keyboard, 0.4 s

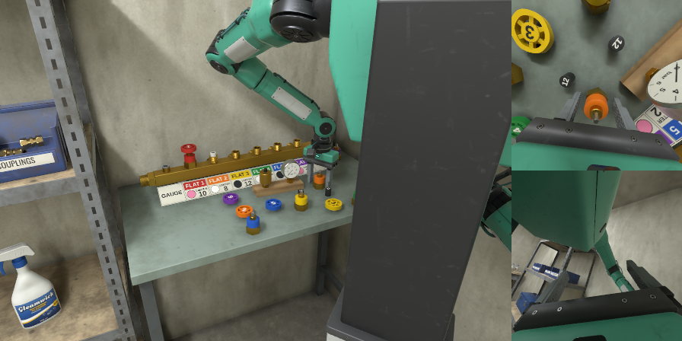R 326 277 664, -75 -60 28, 58 -41 70, 110. L 204 588 1077, 0 100 0, -76 0 65, 60. Base. Camera 609, -1 45 89, 100 2 0

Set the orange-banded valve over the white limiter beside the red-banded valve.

L> x31
